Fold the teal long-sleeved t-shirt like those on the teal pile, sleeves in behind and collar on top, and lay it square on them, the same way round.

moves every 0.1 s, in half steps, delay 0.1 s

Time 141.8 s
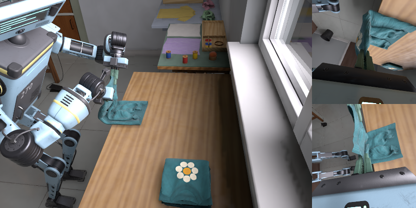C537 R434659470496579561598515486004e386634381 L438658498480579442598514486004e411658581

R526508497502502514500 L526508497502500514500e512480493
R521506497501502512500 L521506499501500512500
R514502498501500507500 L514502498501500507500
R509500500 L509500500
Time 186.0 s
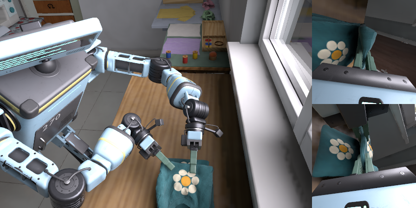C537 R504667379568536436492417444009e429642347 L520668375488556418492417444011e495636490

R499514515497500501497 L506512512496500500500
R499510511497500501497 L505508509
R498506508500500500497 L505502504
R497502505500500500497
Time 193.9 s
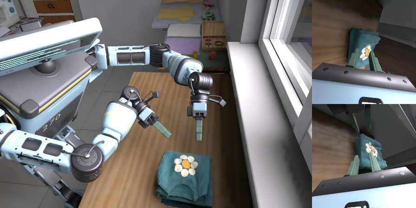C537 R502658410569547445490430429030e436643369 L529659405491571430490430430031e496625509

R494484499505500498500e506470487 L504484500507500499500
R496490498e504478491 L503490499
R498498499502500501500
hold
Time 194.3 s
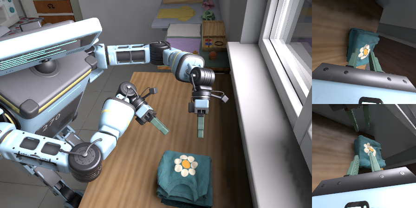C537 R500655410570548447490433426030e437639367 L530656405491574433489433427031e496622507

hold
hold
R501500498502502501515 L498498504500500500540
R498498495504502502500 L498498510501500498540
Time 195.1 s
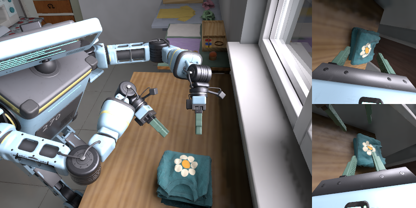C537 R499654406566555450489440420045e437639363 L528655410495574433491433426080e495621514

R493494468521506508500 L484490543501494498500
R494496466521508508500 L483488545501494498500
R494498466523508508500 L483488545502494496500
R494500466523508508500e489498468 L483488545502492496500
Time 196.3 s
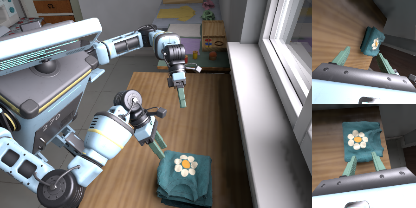C537 R496655385545587478487482402045e427633339 L516647439512576436498435424080e481616545

R497504468521504512500e480482466 L482490542501492498500
R498504471519504511500e483492474 L483490541502492496500
R499504475515502509500 L484492534502494496500
R499504479514502509500 L486494529501496498500
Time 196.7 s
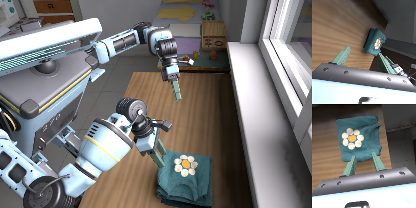C537 R496655378537593491486495401045e424631333 L512645448518576437501436423080e475616553

R501502485508502506500 L493496519501498498500
R502502492505500503500 L497498512
L497500505500498500500
hold
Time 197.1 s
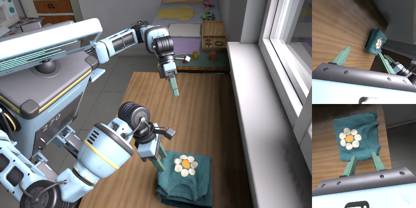C537 R496656376534594495486500401045e423632332 L511645451519576437502436423080e472616556

R500500500 L500500500500500500500
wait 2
R500506500501500503500
R499512502501500507500
R498522504501500512500
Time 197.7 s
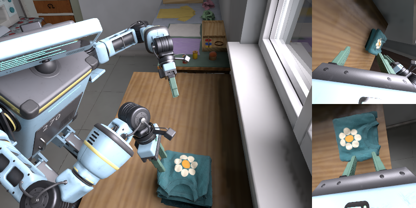C537 R496657376533594495486500401045e423632333 L511645451519576437502436423080e472616556

R500528504502502514500
R500532504501500516500
R500530504502500514500
R500524504501500512500
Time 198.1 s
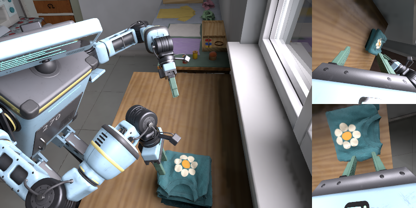C537 R496663377522597496486500401045e425634336 L511645451519576437502436423080e472616556

R499516502500500509500
hold
R500502500502500501500
hold
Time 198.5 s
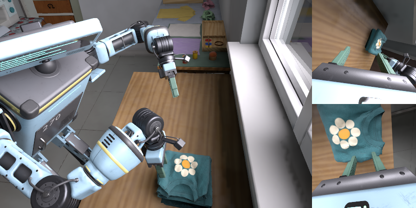C537 R496666378517599497485499401045e426635337 L511645451519576437502436423080e472616556

hold
hold
R500504500
R502508501
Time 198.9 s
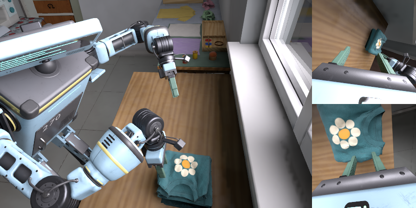C537 R496666378517599498485500401045e426635337 L511645451519576437502436423080e472616556

R502510501
R502510501
R500512500
R500512500
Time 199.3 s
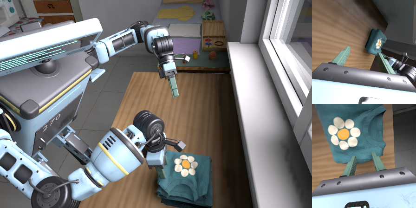C537 R496669378517599498485500401045e426636338 L511645451519576437502436423080e472616556

R503510499
R503510499
R502510501
R500510500
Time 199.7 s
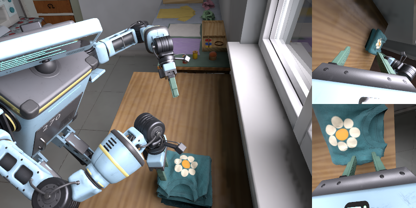C537 R497671378517599498485500401045e425637338 L511645451519576437502436423080e472616556

R500510500
R503510499
R503510499
R502510501
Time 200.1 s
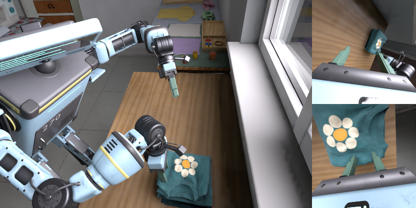C537 R497673377517599497485500401045e425638338 L511645451519576437502436423080e472616556

R500510500
R500512500
R502512501
R502510501
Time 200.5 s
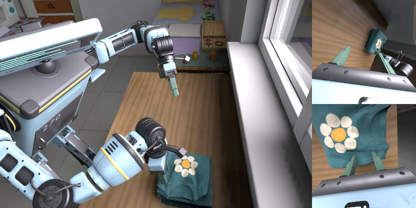C537 R497676378517599498485500401045e425640338 L511645451519576437502436423080e472616556

R502510501
R501512498
R501512498
R500510500
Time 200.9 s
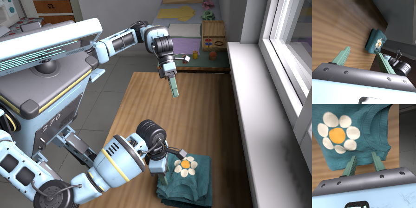C537 R497678377517599498485500401045e425641338 L511645451519576437502436423080e472616556

R502506501
hold
hold
hold
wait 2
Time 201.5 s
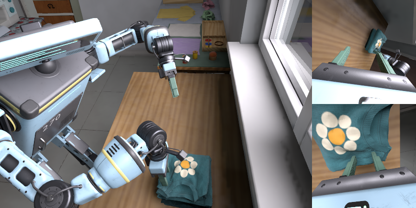C537 R497678378517599498485500401045e425641339 L511645451519576437502436423080e472616556

hold
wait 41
R500492500
R500484500499500497500
R500470500e503480495
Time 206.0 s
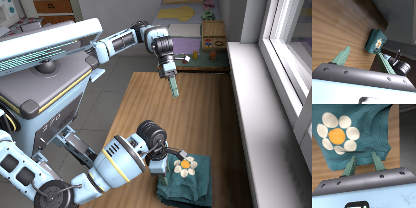C537 R497677378518598497485500401045e425640338 L511645451519576437502436423080e472616556

R498460499500500500500
R498456499
R499460502
R499468502
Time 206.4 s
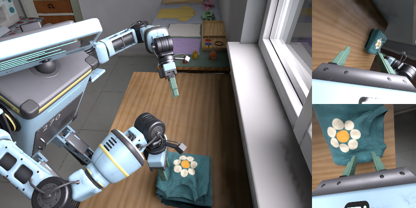C537 R497668378518598497485500401045e426635338 L511645451519576437502436423080e472616556

R500478500
R500488500
hold
hold
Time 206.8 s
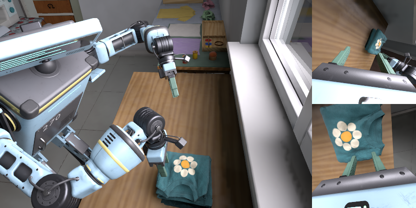C537 R497665378518598497485500401045e426634338 L511645451519576437502436423080e472616556

R499496497498500499540
R498488495499500497540
R497476492500500496540
R495464491501500494540
R492454489499500493500e489466477
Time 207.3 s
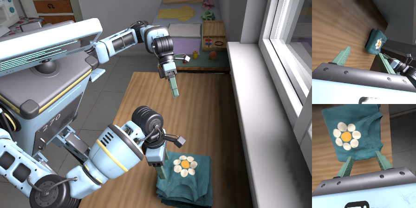C537 R497661376520598497485500401082e426632336 L511645451519576437502436423080e472616556

R487452485499500493500e487454472
R484450483498500495500e487460476
R482452483500500496500e486462478
R477454483e480458473
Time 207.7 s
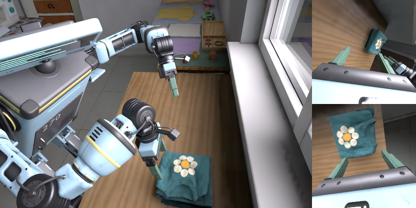C537 R494650373525597496485500401100e422623330 L511645451519576437502436423080e472616556

R473458483e479464475
R475462484e483466481
R477468487e484466483
R483478490e486476487
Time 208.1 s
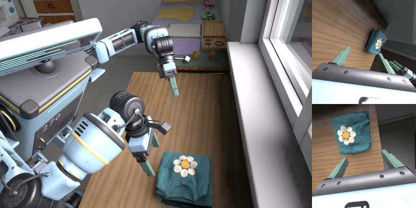C537 R488641370526596496485500401100e418615325 L511645451519576437502436423080e472616556

R490488493e491490491
R495494497
hold
R500500500
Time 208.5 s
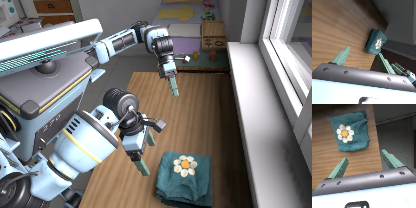C537 R486639369526597496486500401100e417613324 L511645451519576437502436423080e472616556

hold
hold
hold
hold
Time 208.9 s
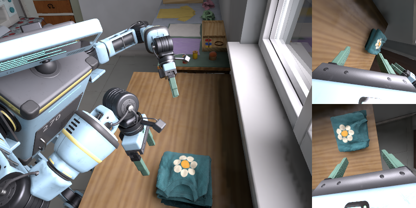C537 R486639368526597496486500401100e417613324 L511645451519576437502436423080e472616556

hold
hold
hold
hold
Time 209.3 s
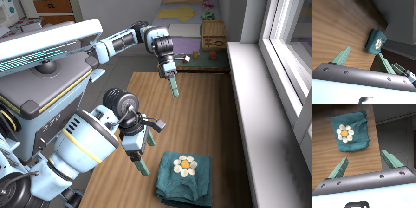C537 R486639368526597496486500401100e417613324 L511645451519576437502436423080e472616556

done
